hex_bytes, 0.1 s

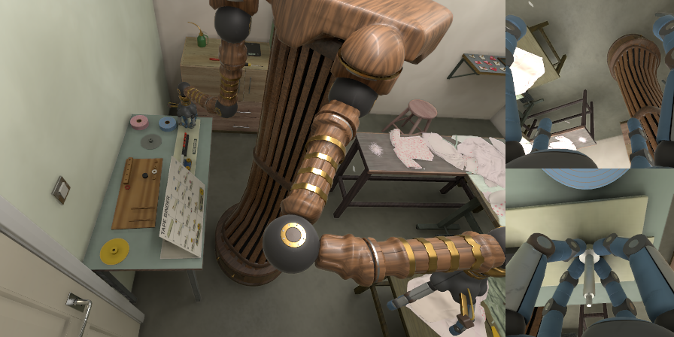R -298 1308 1331, 0 100 0, 74 0 67, 21, tips 0 -20 178, 20 0 178, 0 20 178, -21 0 178. L 535 737 192, 0 100 0, -91 0 -42, 195, tips 0 110 179, 110 0 179, 0 -110 179, -110 0 179. Base. Camera 1339, 8 79 60, 100 -10 0

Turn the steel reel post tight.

8007F58018017FEA2AF858007D68188307FD82280782A8267D17F7823800800800800800800000800800800800800800800800800800800800800800800
